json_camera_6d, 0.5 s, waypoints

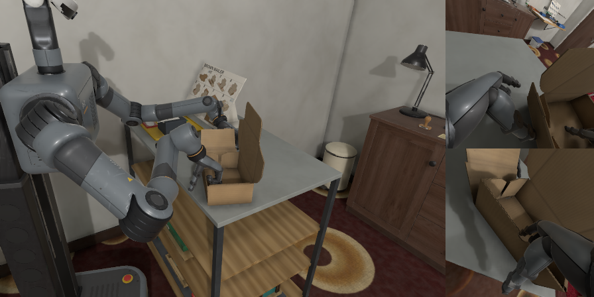R -56 134 1051, -13 94 32, 89 -3 45, 72, tips 17 -13 122, 29 107 123, 6 44 75, -13 40 67. L 38 3 1239, -9 84 -53, -91 -29 -29, 65, tips 17 7 122, 29 -106 123, 6 -44 75, -13 -41 67. Base. Camera 1447, 5 -89 -46
{"right": {"position": [-0.056, 0.134, 1.051], "rotation": [-0.429, -0.343, 0.835, 0.894, -0.029, 0.448], "gripper": 0.072, "thumb": [0.017, -0.013, 0.122], "index": [0.029, 0.107, 0.123], "middle": [0.006, 0.044, 0.075], "ring": [-0.013, 0.040, 0.067]}, "left": {"position": [0.038, 0.003, 1.239], "rotation": [0.400, -0.455, -0.795, -0.911, -0.287, -0.295], "gripper": 0.065, "thumb": [0.017, 0.007, 0.122], "index": [0.029, -0.106, 0.123], "middle": [0.006, -0.044, 0.075], "ring": [-0.013, -0.041, 0.067]}, "base": [0.000, 0.000, 0.000]}

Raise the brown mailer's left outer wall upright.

{"right": {"position": [-0.057, 0.141, 1.052], "rotation": [-0.434, -0.338, 0.835, 0.888, 0.000, 0.461], "gripper": 0.071, "thumb": [0.017, -0.013, 0.122], "index": [0.029, 0.109, 0.122], "middle": [0.006, 0.044, 0.075], "ring": [-0.013, 0.040, 0.067]}, "left": {"position": [0.035, 0.021, 1.192], "rotation": [0.473, -0.569, -0.672, -0.866, -0.440, -0.237], "gripper": 0.066, "thumb": [0.018, 0.008, 0.122], "index": [0.029, -0.106, 0.124], "middle": [0.006, -0.044, 0.075], "ring": [-0.013, -0.040, 0.067]}, "base": [0.000, 0.000, 0.001]}
